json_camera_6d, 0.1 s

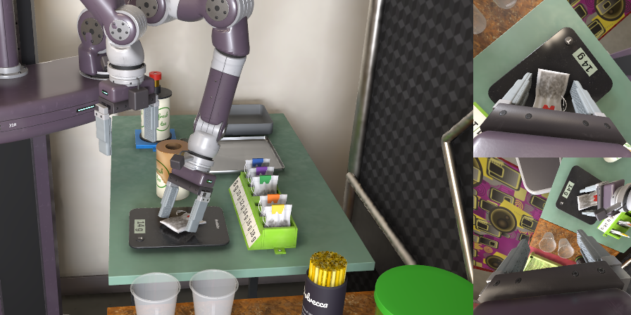R -207 -32 1256, -5 91 42, 72 -26 64, 94. L -131 139 1471, -33 94 8, -75 -31 59, 78. Base. Camera 793, 5 -91 -42
{"right": {"position": [-0.207, -0.032, 1.256], "rotation": [-0.691, -0.335, 0.641, 0.721, -0.261, 0.642], "gripper": 0.094}, "left": {"position": [-0.131, 0.139, 1.471], "rotation": [-0.577, -0.135, -0.805, -0.748, -0.308, 0.588], "gripper": 0.078}, "base": [0.000, 0.000, 0.000]}

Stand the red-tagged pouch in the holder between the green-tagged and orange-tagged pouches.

{"right": {"position": [-0.207, -0.032, 1.257], "rotation": [-0.691, -0.334, 0.641, 0.721, -0.260, 0.642], "gripper": 0.094}, "left": {"position": [-0.125, 0.136, 1.477], "rotation": [-0.545, -0.218, -0.810, -0.748, -0.309, 0.587], "gripper": 0.078}, "base": [0.000, 0.000, -0.001]}
